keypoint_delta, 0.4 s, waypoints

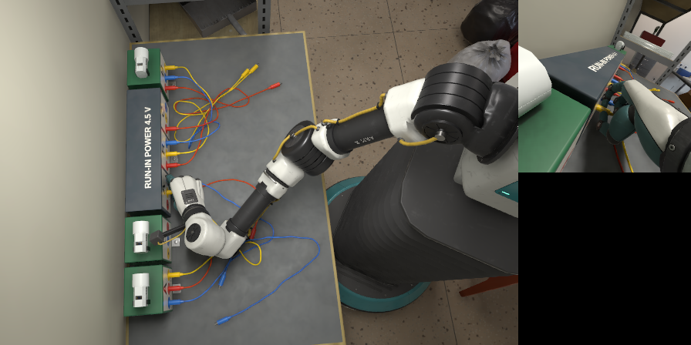R -226 1059 262, -36 90 24, -17 -32 93, 0, tips 20 37 105, 23 58 110, 6 45 62, -10 43 56, -22 42 51. Base. Camera 1094, 0 96 29, 100 0 0

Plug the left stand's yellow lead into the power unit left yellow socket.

R503496498501503491498497508t498493500i494507498m500499504r500498503l500499502
